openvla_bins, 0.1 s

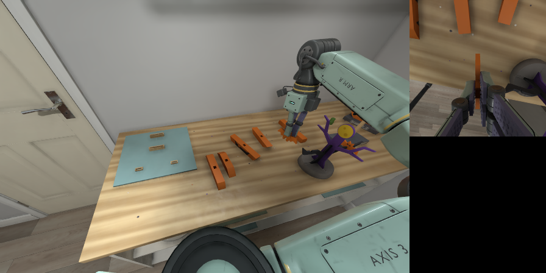R 315 -20 507, 6 81 58, 89 -31 34, 5. Base. Head 12 43. Camera 550, 0 -73 -68

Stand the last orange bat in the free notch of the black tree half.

146 130 127 130 136 136 0 128 128 128 128 128
